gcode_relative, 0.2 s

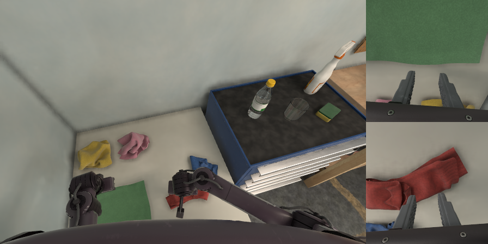R 316 0 859, 14 0 -99, 2 100 0, 34. L 318 327 884, 19 9 -98, -26 97 3, 38. Base. Head 0 54. Camera 125 1 1644, 58 0 -81, 0 -100 0

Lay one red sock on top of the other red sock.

T1 G91 G1 X-7.2 Y12.0 Z2.4 A-0.2 B0.1 C6.8 S34.0
